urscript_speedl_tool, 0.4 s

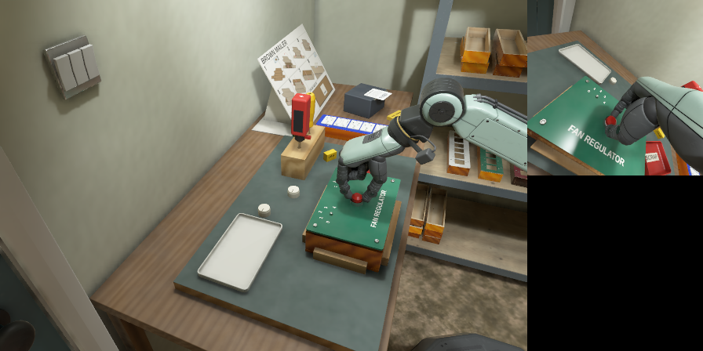R 180 528 624, 0 100 0, -93 0 37, 9, tips 20 36 148, 21 74 150, 8 54 76, -14 51 68. Base. Camera 649, -3 60 80, 100 6 0

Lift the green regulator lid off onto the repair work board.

speedl(in_tool([0.000, 0.000, -0.014, 0.00, 0.00, 0.00]), a=5)
rq_move(255)
set_thumb([0.004, 0.023, -0.008])
set_index([0.003, -0.020, -0.008])
set_middle([0.000, 0.000, 0.000])
set_ring([0.000, 0.000, 0.000])
set_base([0.000, 0.000, 0.000])
